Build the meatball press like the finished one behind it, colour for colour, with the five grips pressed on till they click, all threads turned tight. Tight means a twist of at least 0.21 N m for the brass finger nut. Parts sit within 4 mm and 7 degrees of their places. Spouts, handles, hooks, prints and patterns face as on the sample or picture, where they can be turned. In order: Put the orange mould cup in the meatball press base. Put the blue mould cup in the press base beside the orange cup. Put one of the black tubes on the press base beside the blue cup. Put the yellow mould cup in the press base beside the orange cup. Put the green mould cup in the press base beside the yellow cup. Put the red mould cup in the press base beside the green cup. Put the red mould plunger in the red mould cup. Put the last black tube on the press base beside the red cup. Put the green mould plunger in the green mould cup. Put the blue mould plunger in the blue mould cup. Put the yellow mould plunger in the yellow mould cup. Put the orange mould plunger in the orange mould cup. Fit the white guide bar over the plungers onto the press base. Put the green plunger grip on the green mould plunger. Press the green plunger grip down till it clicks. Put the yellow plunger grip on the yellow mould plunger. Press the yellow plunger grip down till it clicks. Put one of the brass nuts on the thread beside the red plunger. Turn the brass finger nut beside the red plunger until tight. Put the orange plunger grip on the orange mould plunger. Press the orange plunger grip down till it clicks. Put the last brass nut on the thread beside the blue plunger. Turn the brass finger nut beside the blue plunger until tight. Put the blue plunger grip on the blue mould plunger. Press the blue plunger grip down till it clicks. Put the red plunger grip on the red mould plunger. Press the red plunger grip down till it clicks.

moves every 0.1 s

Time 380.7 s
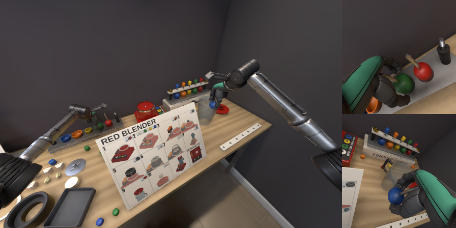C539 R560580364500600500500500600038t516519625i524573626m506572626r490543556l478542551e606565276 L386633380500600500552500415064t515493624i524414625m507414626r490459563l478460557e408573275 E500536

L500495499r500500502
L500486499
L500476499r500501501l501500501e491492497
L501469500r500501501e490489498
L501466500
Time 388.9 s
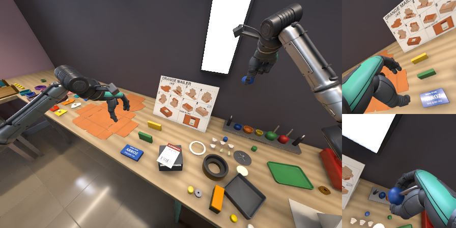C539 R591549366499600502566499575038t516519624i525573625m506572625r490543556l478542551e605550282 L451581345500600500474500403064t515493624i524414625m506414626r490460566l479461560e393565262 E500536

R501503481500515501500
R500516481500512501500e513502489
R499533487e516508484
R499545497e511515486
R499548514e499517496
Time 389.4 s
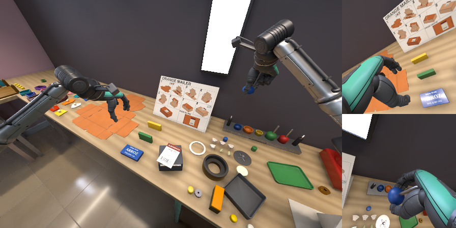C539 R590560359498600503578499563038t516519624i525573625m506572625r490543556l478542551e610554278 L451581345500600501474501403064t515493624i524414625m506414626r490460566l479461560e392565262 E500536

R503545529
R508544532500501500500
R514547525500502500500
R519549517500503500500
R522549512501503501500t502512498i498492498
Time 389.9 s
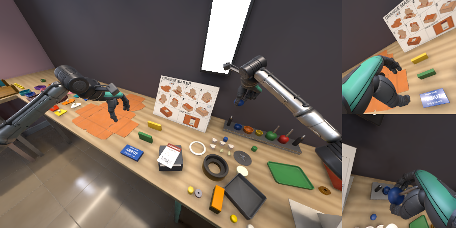C539 R595584371498600502579500561038t516519624i525573625m506572625r490543556l478542551e607561278 L451581345500600500474500403064t515493624i524414625m506414626r490460566l479461560e393565262 E500536

R523550510
R523550511501502500500
R522550511501503500500e496510498
R522550511501503500500e494509501
R522549511501503500500e491509503
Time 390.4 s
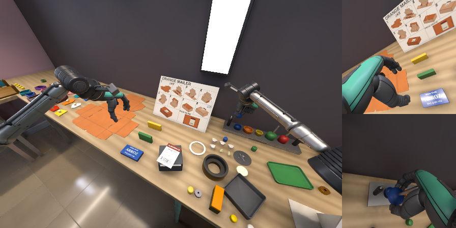C539 R605607376497600503582501558038t516519624i524572625m506572625r490543556l478542551e605567276 L451581345500600500474500403064t515493624i524414625m506414626r490460566l479461560e392565262 E500536

R521546510501503500500
R516536508
R512525506
R506512503501501499500
R502504501
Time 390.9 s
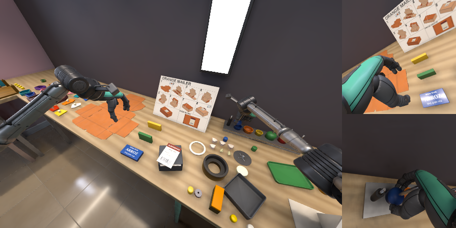C539 R614625380497600503584500555038t516519624i524572625m506572625r490543556l478542551e600570278 L451581345500600500474500403064t515493624i524414625m506414626r490460566l479461560e392565262 E500536

hold
R500499500500500500500
hold
R504501500499500500500t500512498i499492499m500497499
R510505500498500499500
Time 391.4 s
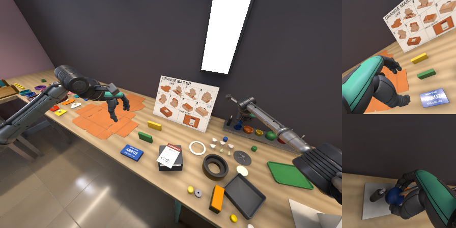C539 R615626380498600503584500555038t516519624i524573625m506572625r490543556l478542551e600570279 L451581345500600500474500403064t515493624i524414625m506414626r490460566l479461560e392565262 E500536

R512509501497500498500
R509511501
R504509500
hold
R501501500
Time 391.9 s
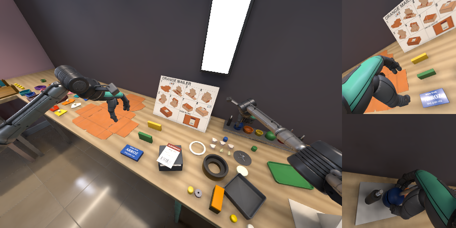C539 R618630380500600500584500555038t515519624i524573625m506572625r490543556l478542551e597570280 L451581345500600500474500403064t515493624i524414625m506414626r490460566l479461560e392565262 E500536

hold
hold
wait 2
R498500500
R498501500
R498503500
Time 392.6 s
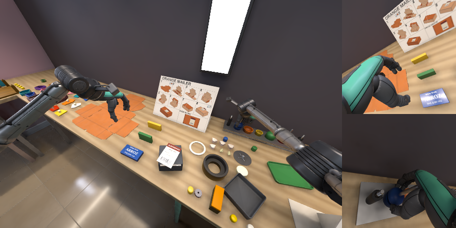C539 R618630380500600501584500555038t515519624i524573625m506572625r490543556l478542551e597570281 L451581345500600500474500403064t515493624i524414625m506414626r490460566l479461560e392565262 E500536

R499504499
R499504499
R500503500
hold
hold
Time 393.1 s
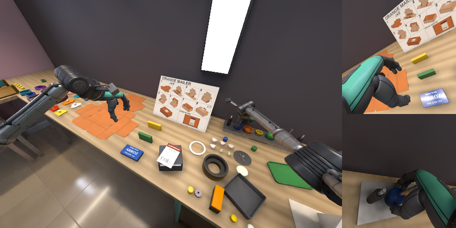C539 R617632380500600500584500555038t515519624i524573625m506572625r490543556l478542551e596570281 L451581345500600500474500403064t515493624i524414625m506414626r490460566l479461560e392565262 E500536

R500500500
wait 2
Rt501506499i500496499m500498499
Rt500499500i500499500m500499500
Ri500501500m500501500
Rt500499500i500502500m500502500
Rt500499500i500503500m500503500
Rt500497500i500503500m500503500
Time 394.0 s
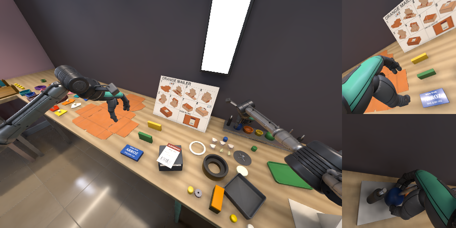C539 R617632380500600500584500555043t515517624i524575626m506574625r490543556l478542551e596570281 L451581345500600500474500403064t515493624i524414625m506414626r490460566l479461560e392565262 E500536

Rt500492500i500509500m500509500r500500503l501498502
Rt500493500m500509500r500499504l500499503
Rt500496500r500498507l501498506
Rl500499504
Rr500500503
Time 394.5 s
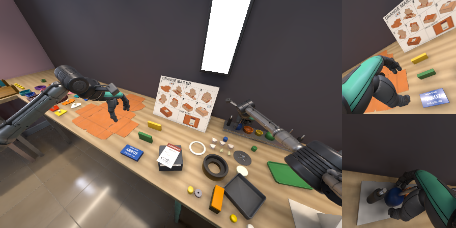C539 R617632380500600500584500555059t515510624i524584626m506584625r490541562l479540556e596570281 L451581345500600500474500403064t515493624i524414625m506414626r490460566l479461560e392565262 E500536

Rr500500502l500500502
R500495499r500500502
R500486499r500500502
R500476500r500500502l501500501
R500470500
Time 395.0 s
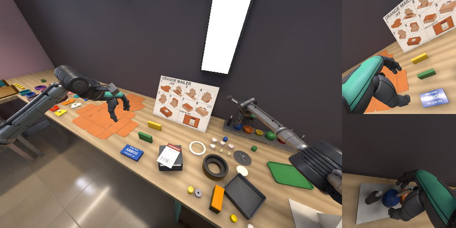C539 R617626380500600501584500555059t515510624i524584626m506584625r490541566l479539559e598569280 L451581345500600500474500403064t515493624i524414625m506414626r490460566l479461560e392565262 E500536

R500467500
R500466500
R500469500
R500474500
R500483500e505492500
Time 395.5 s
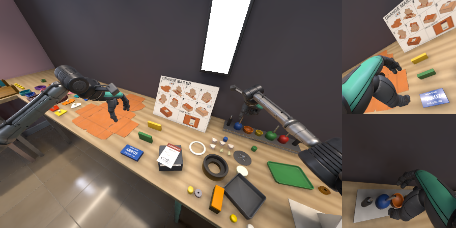C539 R617611380500600501584500554059t515510624i524584626m506584625r490541566l479539559e602565280 L451581345500600500474500403064t515493624i524414625m506414626r490460566l479461560e392565262 E500536

R500492500
hold
hold
hold
R499488499500497500500 L500490500
R498474498500495500500 L500479499
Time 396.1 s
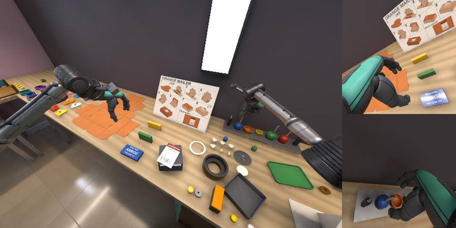C539 R617609380500600500583500555059t515510624i524584626m506584625r490541566l479539559e603564280 L451580345500600500474500403064t515493624i524414625m506414626r490460566l479461560e393565263 E500536

R497457498500493500500 L500467499
R496449497500491500500 L500462499
R496442497500490500500 L500465500
R496442497500490500500 L500475500499500500500
R495441498500490500500 L500487500
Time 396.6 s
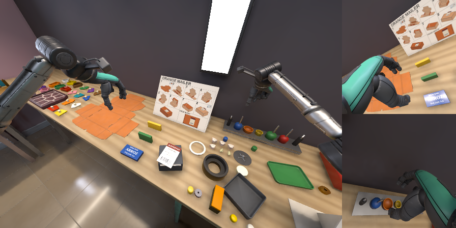C539 R616584379500600501574500567059t515510624i524584626m506584625r490541566l479539559e607557279 L450564345500600500474500403064t515493624i524414625m506414626r490460566l479461560e395560269 E500536

R495441498500490500500e503475504
R496440498500490500500
R496442497500489500500
R494456496499487500500 L500500499
R494470496500485499500
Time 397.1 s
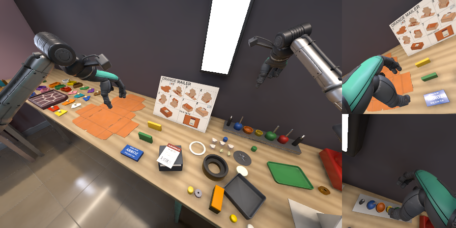C539 R613557378499600500560500580059t515510624i524584626m506584625r490541566l479539559e608546281 L451563345500600500474500403064t515493624i524414625m506414626r490460566l479461560e395560270 E500536

R493486496500483499500
R493495495500481500500
R492500494500480500500
R492500494500480500500
R492499495500480500500
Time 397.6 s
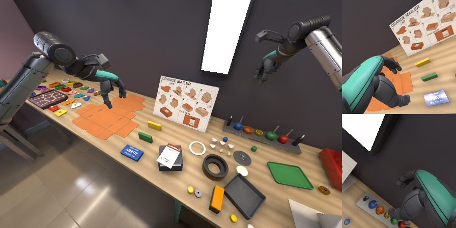C539 R609553375500600500532500595059t515510624i524584626m506584625r490541566l479539559e611546278 L451563345500600500474500403064t515493624i524414625m506414626r490460566l479461560e395560269 E500536

R491499495500481500500
R492500495500481500500
R492500495500481500500
R493500495500481501500
R493500495500482501500
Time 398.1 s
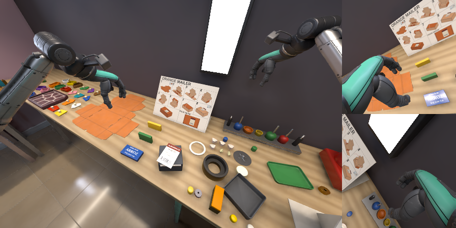C539 R605553373500600500499500600059t515510624i524584626m506584625r490541566l479539559e613548276 L451563345500600500474500403064t515493624i524414625m506414626r490460566l479461560e395560269 E500536

R494500496500486500500
R496500498500491500500
R498499499
hold
R499499500500500500500
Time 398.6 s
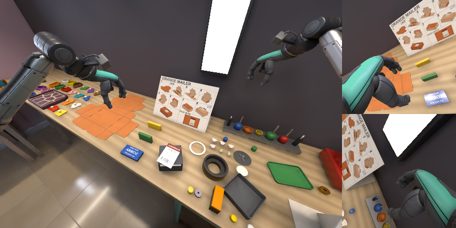C539 R604553372500600500484500599059t515510624i524584626m506584625r490541566l479539559e613548276 L451563345500600500474500403064t515493624i524414625m506414626r490460566l479461560e395560269 E500536

hold
hold
hold
B499498500
B497495500
R501500499 B495492500
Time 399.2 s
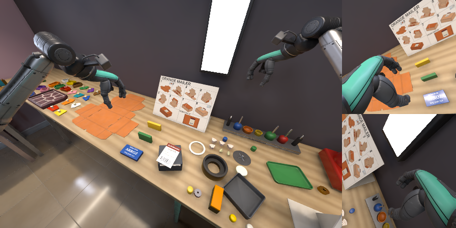C539 R603553372500600500484500599059t515510624i524584626m506584625r490541566l479539559e613548276 L451563345500600500474500403064t515493624i524414625m506414626r490460566l479461560e395560269 E500536

B494490500
B493487501
B491484501
B489482501
B488480500
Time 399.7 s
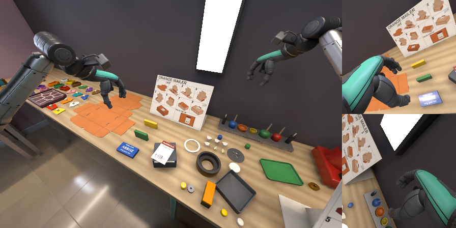C539 R604553372500600500484500599059t515510624i524584626m506584625r490541566l479539559e612548277 L451563345500600500474500403064t515493624i524414625m506414626r490460566l479461560e394560270 E500536

B487477500
B485474500
B483472501
B482470501
B481468501
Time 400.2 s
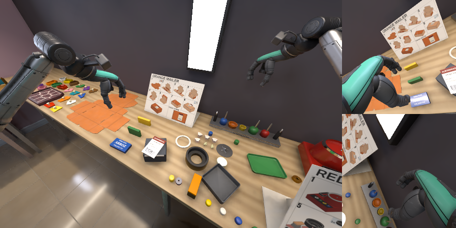C539 R604553372500600500484500599059t515510624i524584626m506584625r490541566l479539559e611548277 L451563345500600500474500403064t515493624i524414625m506414626r490460566l479461560e394560270 E500536

B480466501
B479464501
B478461501
B477459501
B475458501
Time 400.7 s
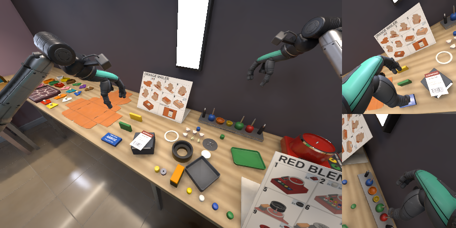C539 R604553372500600500484500599059t515510624i524584626m506584625r490541566l479539559e613548276 L451563345500600500474500403064t515493624i524414625m506414626r490460566l479461560e396560269 E500536

B474457501
B473455501
B473454501
B473453501
B472451501
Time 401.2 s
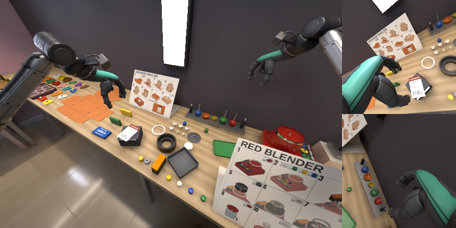C539 R604553372500600500484500599059t515510624i524584626m506584625r490541566l479539559e610548278 L451563345500600500474500403064t515493624i524414625m506414626r490460566l479461560e393560271 E500536

B471450502
B470449502
B470449501
B470448501
B470448501
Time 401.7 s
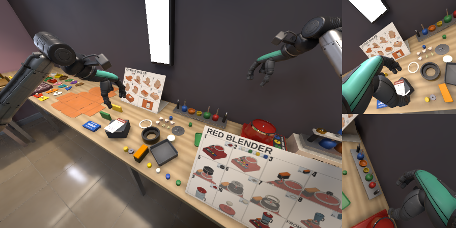C539 R604553372500600500484500599059t515510624i524584626m506584625r490541566l479539559e610548278 L451563345500600500474500403064t515493624i524414625m506414626r490460566l479461560e393560271 E500536

B469448502
B469447501
B469447501
B470447501
B469448502
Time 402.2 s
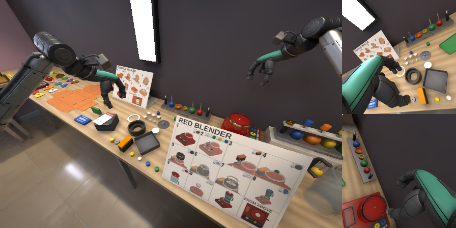C539 R603553372500600500484500599059t515510624i524584626m506584625r490541566l479539559e613548277 L451563345500600500474500403064t515493624i524414625m506414626r490460566l479461560e395560270 E500536

B470448502
B470449501
B471449501
B470450501
B471451501
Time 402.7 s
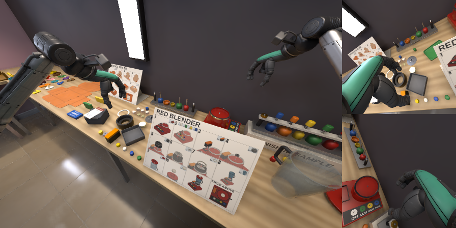C539 R604553372500600500484500599059t515510624i524584626m506584625r490541566l479539559e613548276 L451563345500600500474500403064t515493624i524414625m506414626r490460566l479461560e395560269 E500536

B472452501
B473453501
B474455502
B474457501
B475458501
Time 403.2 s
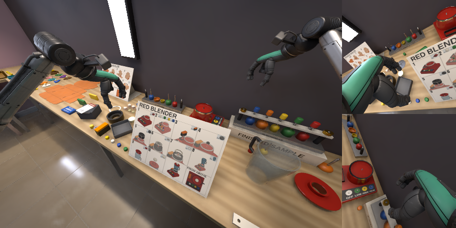C539 R603553372500600500484500599059t515510624i524584626m506584625r490541566l479539559e612548276 L451563345500600500474500403064t515493624i524414625m506414626r490460566l479461560e395560269 E500536

R499499500 B476459501
B477461501
B478463501
B480465501
B481467501
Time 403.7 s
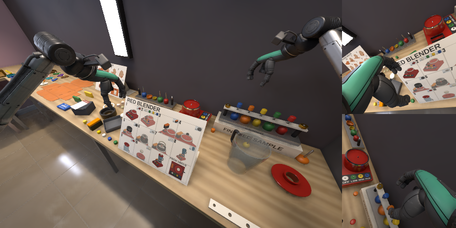C539 R603553372500600500484500599059t515510624i524584626m506584625r490541566l479539559e611548278 L451563345500600500474500403064t515493624i524414625m506414626r490460566l479461560e393560271 E500536

B482469501
B483471501
B485473501
B486476500
B487479500
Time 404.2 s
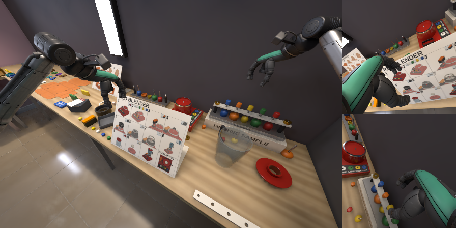C539 R603553372500600500484500599059t515510624i524584626m506584625r490541566l479539559e611548277 L451563345500600500474500403064t515493624i524414625m506414626r490460566l479461560e394560270 E500536

B489482500
B491484501
B492486500
B493489500
B495491500
